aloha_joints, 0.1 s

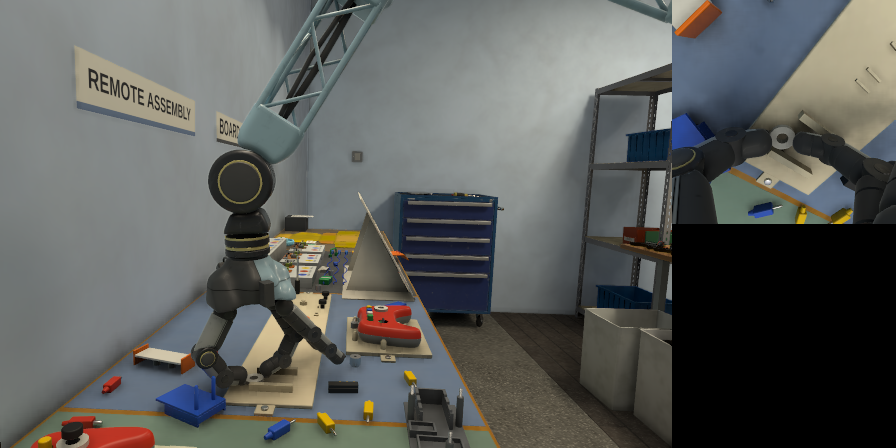R joints 25 60 6 89 -13 34 152, 725 -256 814, -6 -2 -100, -95 -32 6, 19, tips 0 -24 158, 30 122 159, 0 19 160, -30 121 160. Torso joints 615. Camera 775 347 1103, -26 -96 -11, -97 26 3
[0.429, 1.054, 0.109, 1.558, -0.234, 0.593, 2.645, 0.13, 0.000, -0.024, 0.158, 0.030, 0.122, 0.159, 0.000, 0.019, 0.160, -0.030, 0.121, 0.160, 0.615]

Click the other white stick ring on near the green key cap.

[0.431, 1.046, 0.109, 1.563, -0.233, 0.595, 2.643, 0.03, 0.000, -0.020, 0.156, 0.030, 0.115, 0.165, 0.000, 0.012, 0.156, -0.030, 0.112, 0.168, 0.615]
